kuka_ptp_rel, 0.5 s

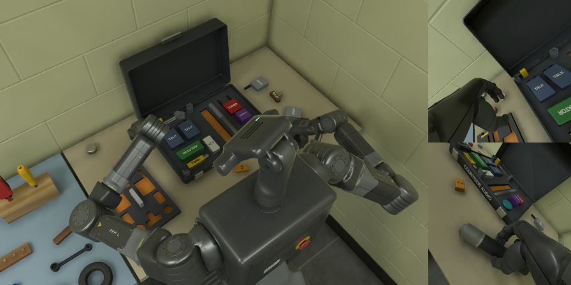R joints -40 39 37 122 68 -63 -28, 257 -423 23, 0 0 -100, 93 36 0, 28, tips 15 24 124, 24 67 126, 7 68 125, -10 40 65, -22 40 58. L joints 63 24 -65 105 33 -94 65, 502 55 154, 0 0 -100, -100 0 0, 34, tips 15 -22 124, 24 -71 125, 6 -71 125, -10 -40 66, -21 -39 59. Torso joints 353. Base. Camera -258 328 1268, 46 -33 -82, -59 -81 0

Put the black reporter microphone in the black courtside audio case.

R: PTP_REL {A1 -0.35, A2 0.71, A3 1.57, A4 1.26, A5 0.79, A6 -1.25, A7 1.22}
R: GRIP(12.6)
R: SET_thumb({thumb_x 0.1, thumb_y 5.1, thumb_z -2.2})
R: SET_index({index_x -0.1, index_y -3.2, index_z -1.2})
R: SET_middle({middle_x -0.8, middle_y -3.7, middle_z -0.6})
R: SET_ring({ring_x 0.1, ring_y -0.1, ring_z -4.0})
R: SET_little({little_x 0.6, little_y 0.3, little_z -2.5})
L: GRIP(34.5)
